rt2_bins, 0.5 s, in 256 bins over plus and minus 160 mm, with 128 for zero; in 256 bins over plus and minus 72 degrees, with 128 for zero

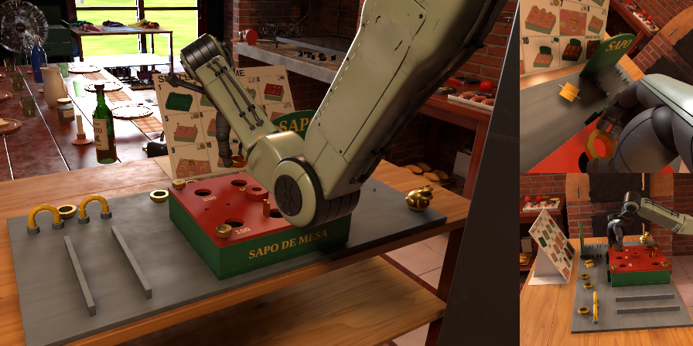R 644 74 151, 2 0 -100, 58 -81 1, 37, tips 20 26 148, 31 83 150, 7 82 150, -13 52 68. Base. Camera -288 308 522, 88 -27 -39, -28 -96 3

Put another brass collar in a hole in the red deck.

0 121 127 109 128 128 125 206 128 128 128 128 128 128 128 128 128 128 128 128 128 128 128
